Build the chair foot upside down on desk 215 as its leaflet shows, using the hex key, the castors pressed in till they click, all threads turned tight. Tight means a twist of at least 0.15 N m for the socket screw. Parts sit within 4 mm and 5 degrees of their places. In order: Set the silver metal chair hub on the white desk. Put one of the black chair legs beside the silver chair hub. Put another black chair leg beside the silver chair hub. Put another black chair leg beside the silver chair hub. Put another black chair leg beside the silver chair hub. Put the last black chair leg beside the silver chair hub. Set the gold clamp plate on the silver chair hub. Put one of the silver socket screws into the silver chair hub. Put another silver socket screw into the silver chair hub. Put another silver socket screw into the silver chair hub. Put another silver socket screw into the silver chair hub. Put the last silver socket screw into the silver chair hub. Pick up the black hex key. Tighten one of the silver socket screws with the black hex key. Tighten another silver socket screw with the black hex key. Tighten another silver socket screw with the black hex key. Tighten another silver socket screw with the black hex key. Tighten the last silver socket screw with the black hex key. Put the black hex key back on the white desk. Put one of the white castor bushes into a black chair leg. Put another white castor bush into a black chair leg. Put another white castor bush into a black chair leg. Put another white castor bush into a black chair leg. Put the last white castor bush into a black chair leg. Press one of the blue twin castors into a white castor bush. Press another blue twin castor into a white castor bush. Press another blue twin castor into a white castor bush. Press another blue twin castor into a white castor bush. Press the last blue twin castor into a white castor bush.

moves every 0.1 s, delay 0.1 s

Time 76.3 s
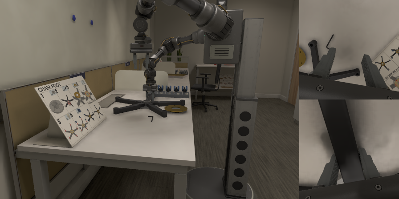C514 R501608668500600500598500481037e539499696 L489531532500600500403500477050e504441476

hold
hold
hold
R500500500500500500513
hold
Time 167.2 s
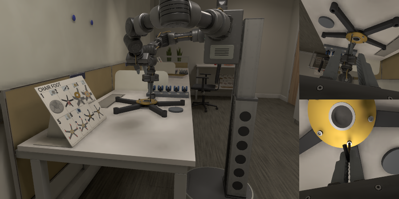C514 R502582623500600500596500529005e525488673 L490536537517571569403500524030e521473442

R502500500500568500500e499500499
R502500499500567500500e500500500
R502500499500566500500e499500498
R502500499500558500500
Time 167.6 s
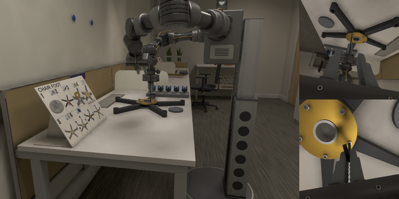C514 R503582623500600500583500444005e524487673 L490537537517571569403500524030e521473442

R501500499500546500500
R501496499500527500500
R500492500500510500500
R500492501500491500500
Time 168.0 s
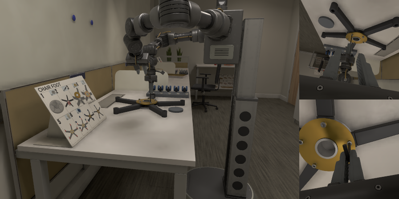C514 R503582622500600500535500406005e525489673 L490537537517571569403500524030e521473442

R500495501500475500500
R500498501500456500500
R499498501500443500500
R498498501500434500500
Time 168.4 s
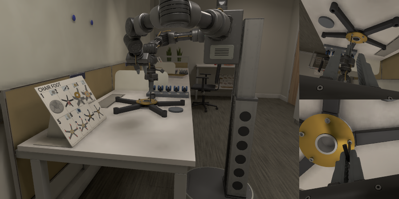C514 R503579623500600500558500419005e524486673 L490536537517571569403500524030e521473442

R498498501500433500500
R498498501500433500500e497484495
R498498500500433500500
R498497500500432500500
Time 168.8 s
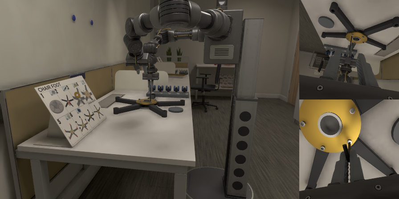C514 R502579623500600500600500491005e524482672 L490537537517571569403500524030e521473442

R499497499500433500500
R499498499500432500500e498483492
R499498498500433500500 Le500499499
R499497498500433500500
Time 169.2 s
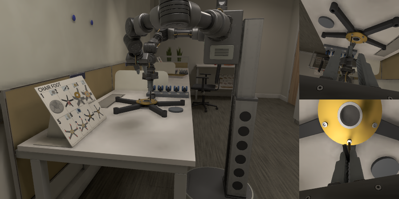C514 R501578623500600500570500571005e523476670 L490537537517571569403500524030e521474442

R499497498500433500500
R500498498500432500500
R500498498500432500500
R501497498500432500500e499492494
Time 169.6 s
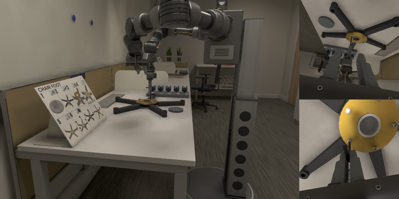C514 R501577622500600500490500600005e522470666 L490536537517571569403500524030e521473442

R501498499500433500500
R502498499500434500500e500498500
R502498500500433500500e501497502
R502497500500433500500e501500503
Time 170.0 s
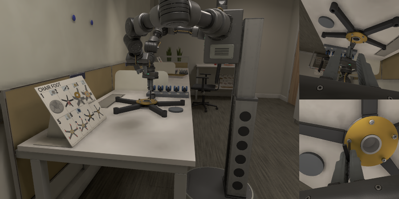C514 R501577621500600500417500556005e522467663 L490537537517571569403500524030e521473442

R502497500500432500500
R502498500500433500500e500500501
R502498500500435500500e501499504
R502499501500442499500
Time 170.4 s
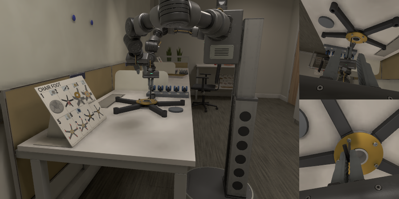C514 R502576621500600500404500472005e522466664 L490536537517571569403500524030e521473442

R502499501500454500500
R501498501500472500500
R501499500
hold
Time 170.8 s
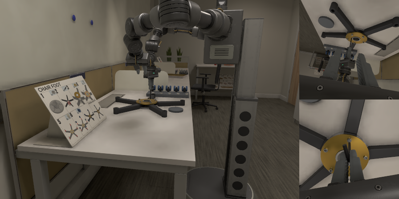C514 R503575622500600500439500421005e522464664 L490536537517571569403500524030e521473442

hold
R500508501
R500515500500501500500
R500516500
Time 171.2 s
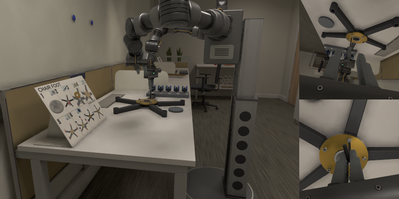C514 R503577622500600500440500420005e522465664 L490536537517571569403500524030e521473442

R500510500
R500504500
R501503500
R501504500
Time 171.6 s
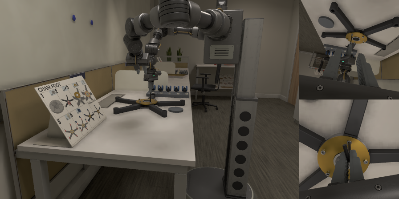C514 R503581622500600500440500420005e522469663 L490537537517571569403500524030e521473442

R500505500
R500504500
hold
hold
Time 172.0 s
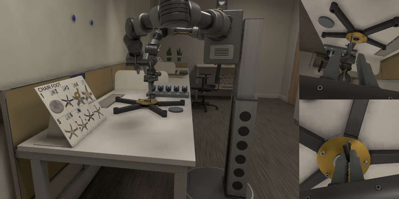C514 R503582622500600500440500420005e521470663 L490537537517571569403500524030e521473442

R500501499500512500500
R499501499500526500500
R499501499500545500500
R498501499499558500500
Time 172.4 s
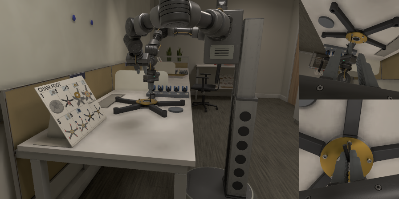C514 R503582621500600500425500434005e521471663 L490536537517571569403500524030e521473442

R498501499499566500500
R498501500499567500500
R498501500499568501500
R498501501499568501500
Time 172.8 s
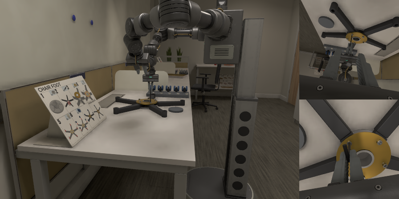C514 R502582621500600500401500511005e522477666 L490536537517571569403500524030e521473442

R498501501500569500500e504514509
R498501501500568500500
R498501502500568500500
R499501502500567501500
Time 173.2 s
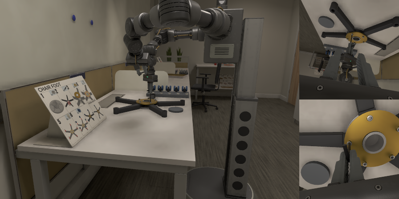C514 R501582622500600500446500584005e523482669 L490536537517571569403500524030e521472442

R499501502500567501500
R500501502500567501500e503512506
R500501502500568501500e501502503
R501501502500568501500
